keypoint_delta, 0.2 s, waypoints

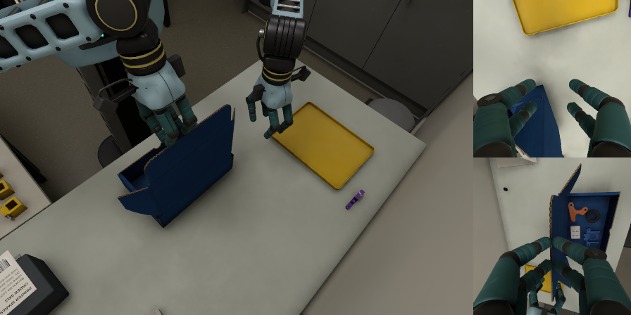R -85 426 301, 19 97 -18, -69 26 67, 0, tips 19 -8 131, 19 8 131, -19 9 131, -19 -7 131. L 104 552 427, 0 99 -10, 51 -9 -86, 44, tips 19 30 131, 19 -30 131, -19 -30 131, -19 30 131. Base. Camera 739, 5 86 51, 100 -6 0

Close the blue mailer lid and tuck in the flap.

R499508501497500503503498497t500503500i500496500m500495500r500502500 L500500500497501504501501496t500500500i500500500m500500500r500501500 B500500500
